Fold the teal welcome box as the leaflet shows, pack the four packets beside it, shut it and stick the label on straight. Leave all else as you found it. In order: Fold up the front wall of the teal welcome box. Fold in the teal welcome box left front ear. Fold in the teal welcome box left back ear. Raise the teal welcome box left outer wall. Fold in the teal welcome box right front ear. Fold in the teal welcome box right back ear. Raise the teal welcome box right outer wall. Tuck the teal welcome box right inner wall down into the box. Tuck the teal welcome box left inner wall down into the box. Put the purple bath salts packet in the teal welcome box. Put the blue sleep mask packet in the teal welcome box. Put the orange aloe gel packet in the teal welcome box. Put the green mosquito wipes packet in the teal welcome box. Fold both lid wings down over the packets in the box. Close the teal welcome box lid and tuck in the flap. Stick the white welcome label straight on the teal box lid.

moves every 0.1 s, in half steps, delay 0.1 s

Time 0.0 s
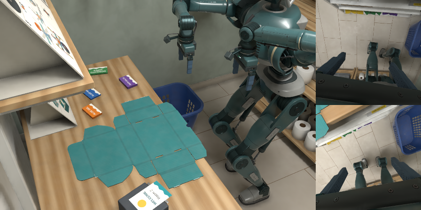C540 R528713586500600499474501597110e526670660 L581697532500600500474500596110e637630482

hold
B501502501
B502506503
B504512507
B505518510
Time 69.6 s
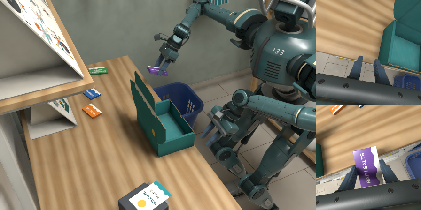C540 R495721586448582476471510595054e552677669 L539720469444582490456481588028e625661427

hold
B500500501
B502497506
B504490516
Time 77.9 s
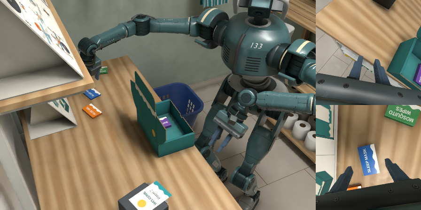C540 R416723569485597518574499568081e477674613 L547720461451582471428481567028e643662451

R499502498
hold
hold
R499502498
hold
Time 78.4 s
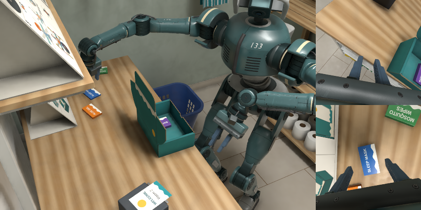C540 R416724569484597518573500568081e477674613 L547720461451582471428481567028e643662451

hold
hold
R499524503
R496550505
R495554507
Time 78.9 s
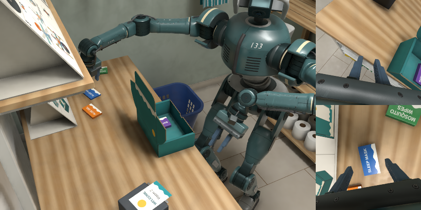C540 R416726569484597518573500568081e477675613 L547720461451582471428481567028e643662451

R496544505
R497538504
R499532503
R499518503
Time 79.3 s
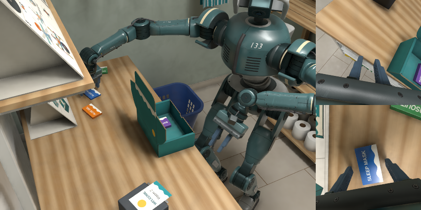C540 R415736570484597518573499568081e477679613 L547720461451582471428481567028e643662451

hold
hold
R498504501500500500469
hold
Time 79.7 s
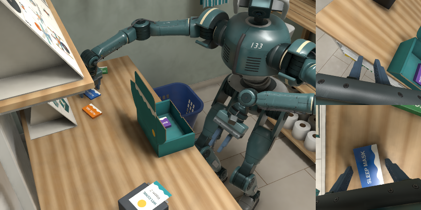C540 R415738570484597517573500568081e478680613 L547720461451582471428481567028e643662451

hold
hold
hold
hold
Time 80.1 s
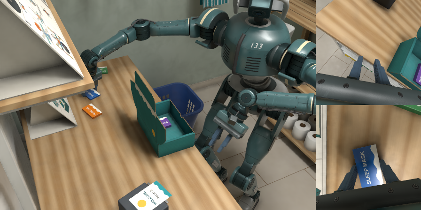C540 R415738570483597517573501568055e477680613 L547720461451582471428481567028e643662451

hold
R501504502502500499493
R501504502502500499504
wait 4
R505456502502498499500 L531510507516494476500
R515412499502494499500 L562518515530490450500
R545408492500484500500 L573514518536490443500
